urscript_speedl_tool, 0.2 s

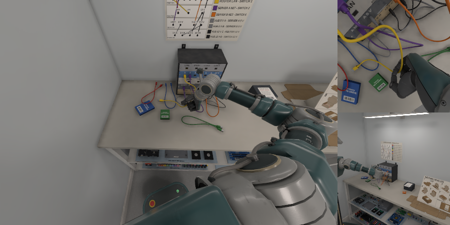R 75 535 428, -79 61 3, 59 76 26, 0, tips 17 42 107, 20 51 108, 6 45 63, -10 43 56, -22 42 51. Base. Camera 633, 0 82 58, 100 0 0

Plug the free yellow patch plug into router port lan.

speedl(in_tool([-0.051, 0.011, 0.020, -0.13, -0.17, -0.10]), a=5)
rq_move(255)
set_thumb([0.000, 0.000, 0.000])
set_index([0.000, 0.000, 0.000])
set_middle([0.000, 0.000, 0.000])
set_ring([0.000, 0.000, 0.000])
set_little([0.000, 0.000, 0.000])
set_base([0.000, 0.000, 0.00])
